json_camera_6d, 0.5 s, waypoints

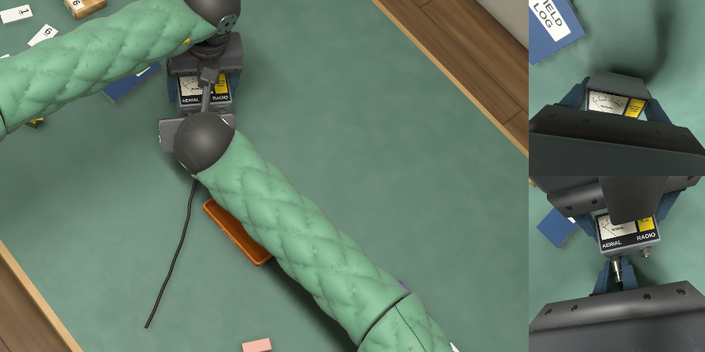R -116 -82 1313, -18 -19 97, 98 -10 16, 17. L -102 -139 1345, -12 49 86, 98 -9 19, 85. Camera 1184, 13 -43 -89
{"right": {"position": [-0.116, -0.082, 1.313], "rotation": [-0.071, -0.976, -0.204, 0.982, -0.105, 0.159], "gripper": 0.017}, "left": {"position": [-0.102, -0.139, 1.345], "rotation": [-0.173, -0.864, 0.472, 0.977, -0.092, 0.190], "gripper": 0.085}}

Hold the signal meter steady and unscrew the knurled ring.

{"right": {"position": [-0.117, -0.080, 1.316], "rotation": [-0.497, -0.861, -0.107, 0.763, -0.375, -0.526], "gripper": 0.000}, "left": {"position": [-0.103, -0.139, 1.346], "rotation": [-0.180, -0.865, 0.468, 0.976, -0.097, 0.197], "gripper": 0.075}}
